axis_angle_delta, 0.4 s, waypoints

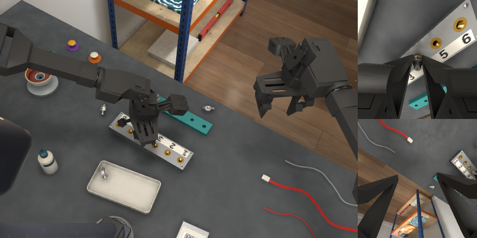R 375 -228 216, -3 5 -100, -58 81 6, 66. L 271 63 39, 1 1 -100, 78 63 1, 15. Camera -163 -172 882, 52 17 -84, 41 -91 8

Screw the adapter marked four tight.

right position: 0.0 0.0 -0.1; rotation: -0.55 0.83 0.06 0.9
left position: 0.0 0.0 0.0; rotation: 0.01 0.01 -1.00 47.6; gripper: 1.0
